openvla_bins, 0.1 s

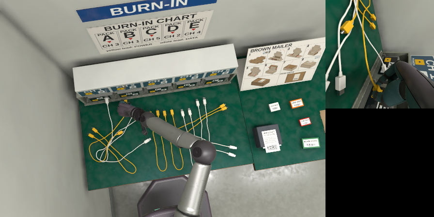R -203 -23 1537, -11 -51 85, -99 15 -3, 5, tips 15 31 125, 16 57 126, 7 45 63, -10 43 57, -22 42 51. Base. Camera 1581, 0 -19 -98

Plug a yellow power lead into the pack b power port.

128 128 128 128 128 128 0 128 128 128 128 128 128 128 128 128 128 128 128 128 128 128 128 128 128
